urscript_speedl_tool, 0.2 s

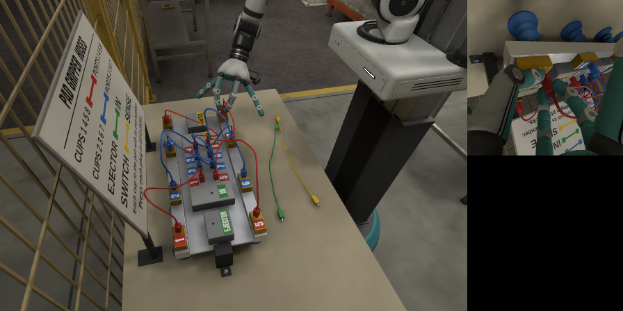R -22 549 733, -27 74 -61, -26 -67 -70, 15, tips 0 -15 147, 113 -37 129, 11 12 147, -11 12 147, -113 -36 129. Base. Camera 668, 1 73 69, 100 -1 0

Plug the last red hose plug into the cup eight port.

speedl(in_tool([0.002, -0.005, 0.012, 0.00, 0.00, 0.00]), a=5)
rq_move(218)
set_thumb([0.000, 0.000, 0.000])
set_index([0.000, 0.000, 0.000])
set_middle([0.000, 0.000, 0.000])
set_ring([0.003, -0.005, -0.003])
set_little([0.000, 0.000, 0.000])
set_base([0.000, 0.000, 0.00])
